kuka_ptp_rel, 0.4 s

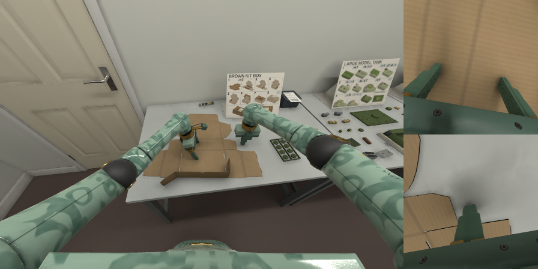R joints 68 20 -75 48 95 -92 55, 581 -221 823, -1 0 -100, 0 -100 0, 0. L joints 51 2 -43 53 75 -96 -32, 543 28 817, -1 -31 -95, -100 2 0, 95. Torso joints 366. Base. Head 0 49. Camera 132 0 1400, 66 0 -75, 0 -100 0

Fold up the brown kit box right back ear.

R: PTP_REL {A1 -0.20, A2 -0.29, A3 0.05, A4 -0.69, A5 -0.33, A6 0.59, A7 -0.45}
R: GRIP(0.2)
L: PTP_REL {A1 0.02, A2 -0.02, A3 0.01, A4 -0.08, A5 0.00, A6 0.03, A7 -0.05}
L: GRIP(96.0)
